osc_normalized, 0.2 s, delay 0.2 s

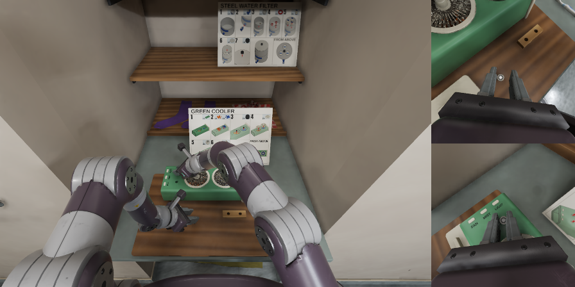R 576 170 113, 35 61 -71, 87 -49 1, 17. L 380 91 75, 40 -50 -77, -79 -62 0, 30. Base. Camera 21 0 813, 72 0 -69, 0 -100 0

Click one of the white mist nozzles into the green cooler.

[0.005, 0.002, 0.021, -0.003, -0.001, 0.000, 0.99, 0.005, 0.002, -0.002, 0.000, 0.000, 0.000, 0.36, 0.000, 0.000, 0.000]
